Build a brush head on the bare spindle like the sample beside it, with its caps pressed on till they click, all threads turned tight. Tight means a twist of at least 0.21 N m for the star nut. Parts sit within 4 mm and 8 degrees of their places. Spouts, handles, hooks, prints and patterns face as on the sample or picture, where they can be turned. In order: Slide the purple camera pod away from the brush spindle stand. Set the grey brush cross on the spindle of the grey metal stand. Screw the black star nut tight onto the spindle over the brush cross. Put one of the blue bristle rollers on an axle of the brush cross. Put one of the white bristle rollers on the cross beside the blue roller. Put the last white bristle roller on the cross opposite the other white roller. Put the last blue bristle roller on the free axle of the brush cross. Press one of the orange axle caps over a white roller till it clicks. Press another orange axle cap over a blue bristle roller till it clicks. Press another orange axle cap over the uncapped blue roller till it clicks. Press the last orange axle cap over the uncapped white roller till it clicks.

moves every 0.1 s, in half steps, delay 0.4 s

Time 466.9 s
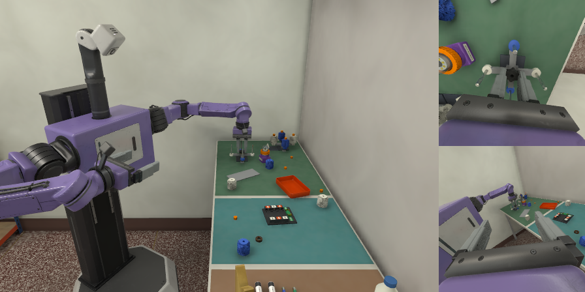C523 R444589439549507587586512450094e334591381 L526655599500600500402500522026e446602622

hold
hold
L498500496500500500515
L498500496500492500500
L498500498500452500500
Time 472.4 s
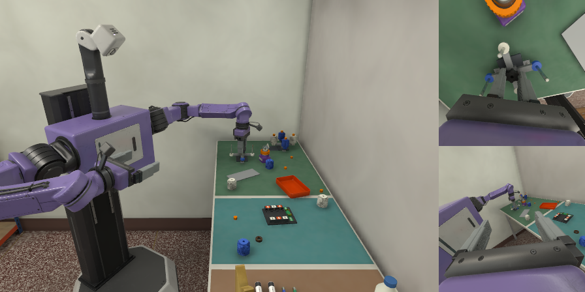C523 R444589439549507587586512450094e334591381 L526655598500600500445500417027e446605622

L500500500500658500500
L500500500500658500500
L500500500500650500500
L500500500500612500500
L500500500500568500500
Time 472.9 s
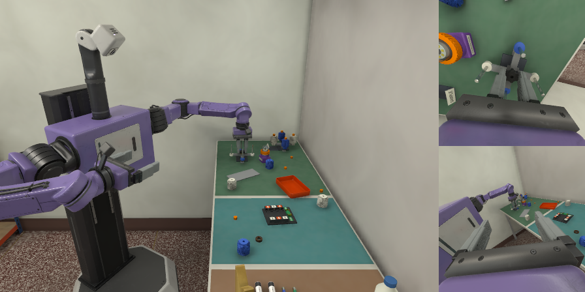C523 R444589439549507587586512450094e334591381 L526655598500600500400500503027e446601622

hold
hold
hold
hold
L500500500500454500514
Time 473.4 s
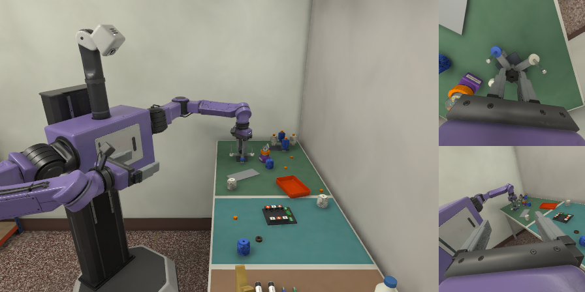C523 R444589439549507587586512450094e334591381 L526655598500600500430500572027e446599623

L500500500500408500500
L500500500500366500500
L500500500500348500500
L498500500500340500500
L500500500500338500500
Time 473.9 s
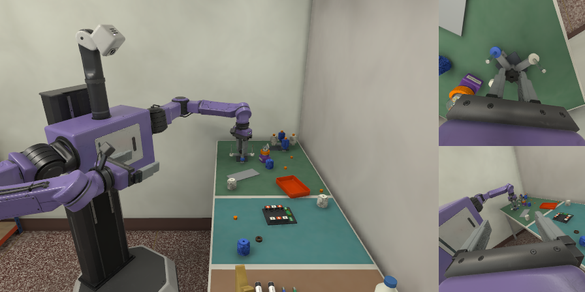C523 R444589439549507587586512450094e334591381 L526655598500600500426500568041e446599623

L498500500500336500500
L500500500500338500500
L500500500500338500500
L500500500500338500500
L500500500500336500500e498516498
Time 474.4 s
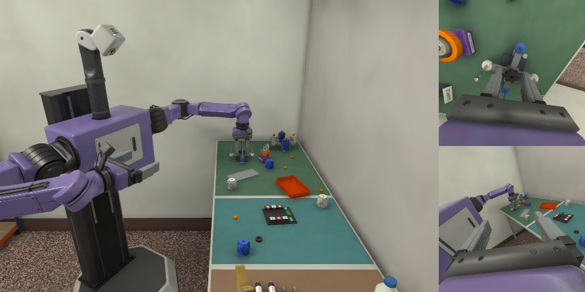C523 R444589439549507587586512450094e334591381 L526655598499600500403499478041e446602622

L500500500502336500500
L500500500502336500500
L500500500502338500500
L500500500500338500500
L500500500500338500500
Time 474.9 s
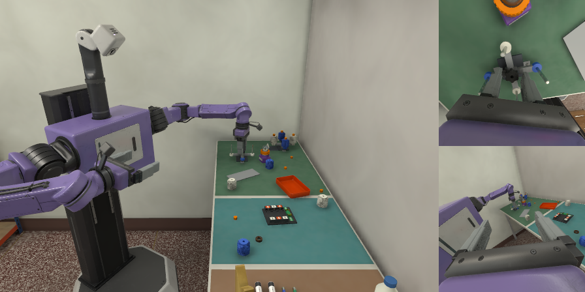C523 R444589439549507587586512450094e334591381 L526655598500600499470499404041e446606622

L500500500500336500500
L500500500500336500500
L500500500500336500500
L500500500500336500500
L500500500500338500500
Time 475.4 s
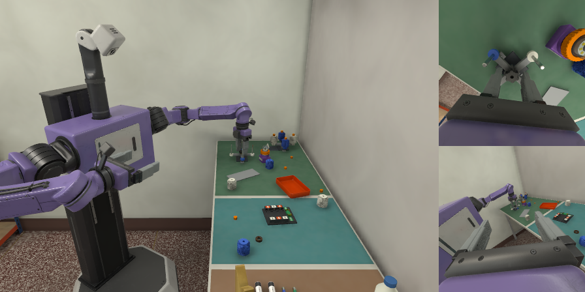C523 R444589439549507587586512450094e334591381 L526655598500600500560500420041e446610621

L500500498500338500500
L500498498500338500500
L500498498500336500500
L500500500500336500500
L500500500500352500460
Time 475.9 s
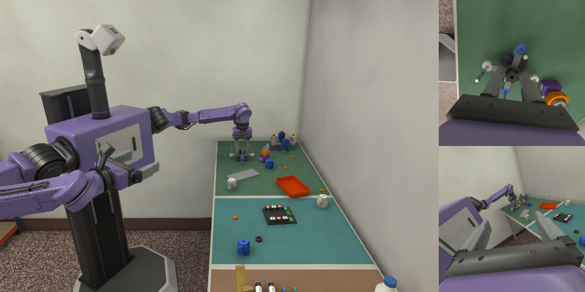C523 R444589439549507587586512450094e334591381 L526655598500600500598500522041e446616619

L500502500500428500500
L500500500500518500500
L500500500500594500500
L500500500500634500500
L500500500500650502500
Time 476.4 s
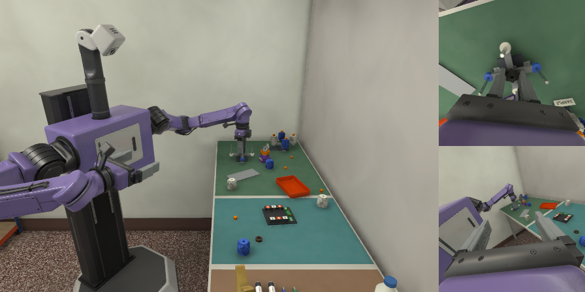C523 R444589439549507587586512450094e334591381 L526655598500600500532500595029e447623617

L500502500500654502500
L500502500500656502500
L500502500500656502500
L498502500500656500500
L498502500500656500500
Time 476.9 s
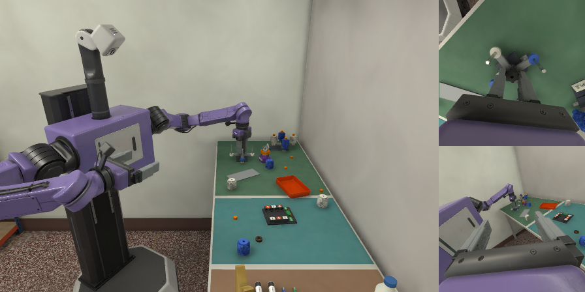C523 R444589439549507587586512450094e334591381 L526655598500600500579500561029e447620618

L498502500500656500500
L498502500500658500500
L500502500500658500500
L500502500500656500500
L500502500500656500500
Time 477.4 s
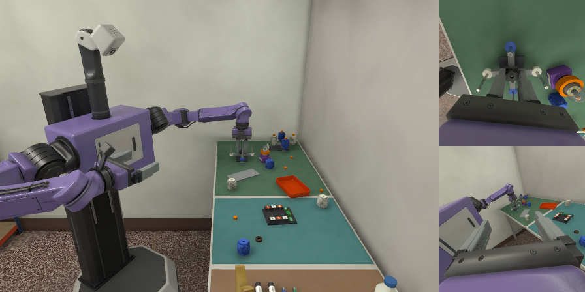C523 R444589439549507587586512450094e334591381 L526655598500600500594500467029e446613620

L498502500500656500500
L498502500500656500500
L498502500500656500500
L498502500500656500500
L498502500500656500500
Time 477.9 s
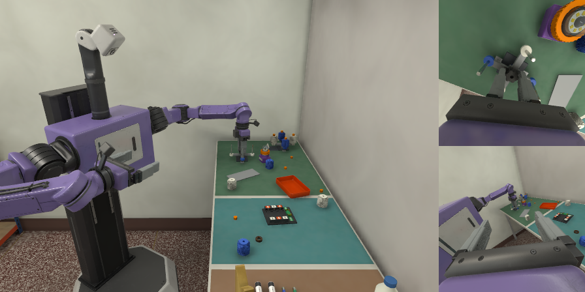C523 R444589439549507587586512450094e334591381 L526655598500600500532500405029e446608621

L498502500500656500500
L498502500500658500500
L498502500500658500500
L500502500500658500500
L500502500500656500500
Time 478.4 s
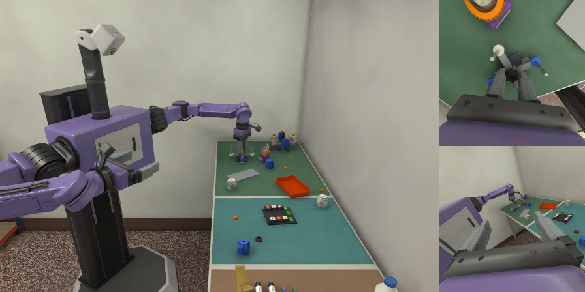C523 R444589439549507587586512450094e334591381 L526655598500600500437500422029e446604622

L500502500500656500500
L500502500500656500500
L500502500500650500500
L500502500500612500500
L500502500500568500500
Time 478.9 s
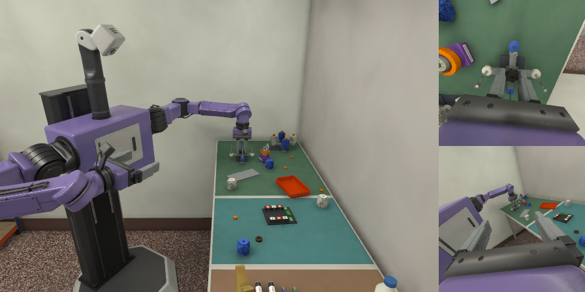C523 R444589439549507587586512450094e334591381 L526655598500600500402500521029e446600622

hold
hold
hold
hold
L500502500498454500512
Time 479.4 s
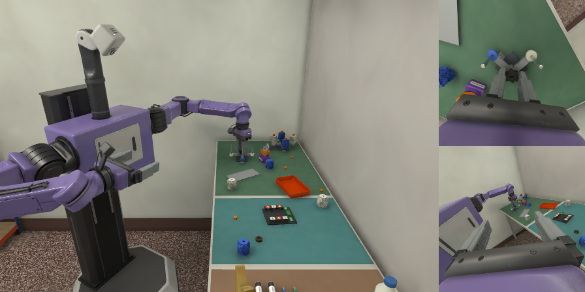C523 R444589439549507587586512450094e334591381 L526655598500600500444500583029e446598623

L500502500500408500500
L500500500500366500500
L500500500500348500500
L500498500500342500500
L500500500500340500500
